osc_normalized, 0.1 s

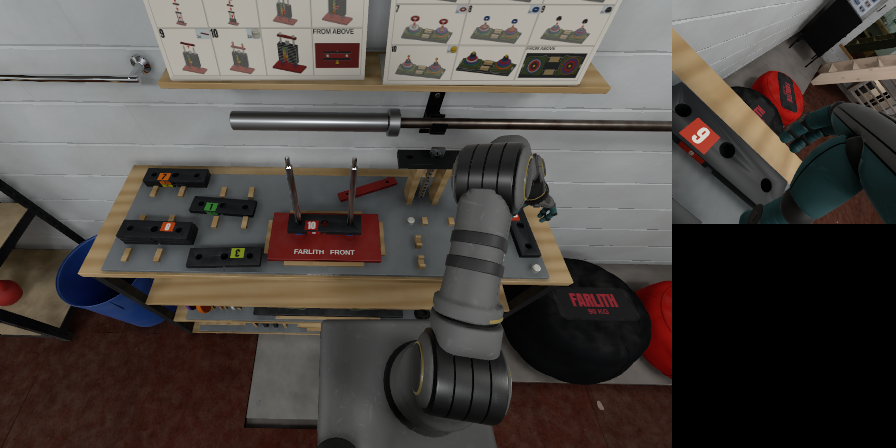R 468 -351 117, 0 0 -100, -1 -100 0, 68, tips 12 -1 104, 18 80 105, 3 80 106. Base. Head 0 57. Camera 11 159 787, 54 0 -84, 0 -100 0

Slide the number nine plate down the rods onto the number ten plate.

[0.024, -0.037, -0.050, 0.000, 0.000, 0.000, -0.70, 0.000, 0.000, 0.000, 0.000, 0.000, 0.000, 0.000, 0.000, 0.000, 0.000, 0.000, 0.000, 0.000, 0.000]
